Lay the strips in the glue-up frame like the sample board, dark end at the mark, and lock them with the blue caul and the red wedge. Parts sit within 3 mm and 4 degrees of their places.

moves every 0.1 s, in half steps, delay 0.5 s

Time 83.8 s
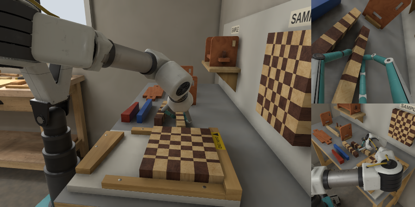C519 R531574431521565573598488482021t500460700i505502701m495502701e446496327

Rt500529493m538480477
Ri463480477
hold
hold
R499488502
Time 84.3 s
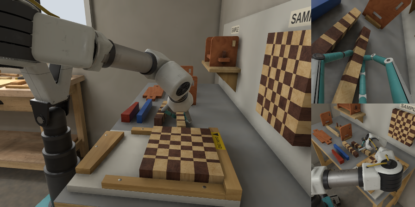C519 R531574431521565573598488482016t500463698i503501699m496501699e446496327

R496474499
R491452489e482476487
R483434477
R473422458497502500500
R460424442
R451440426496502502500
R444460415e415492445
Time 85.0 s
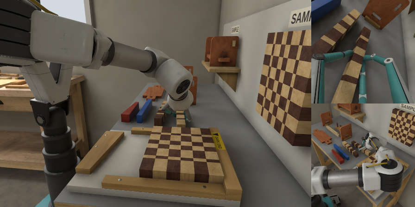C519 R530570431521565573598488482016t500463698i503501699m496501699e444494326

R441476406496502502500e411498450
R437486401e406506450
R435492401496502502500e403514453
R435496401496502502500e402520460
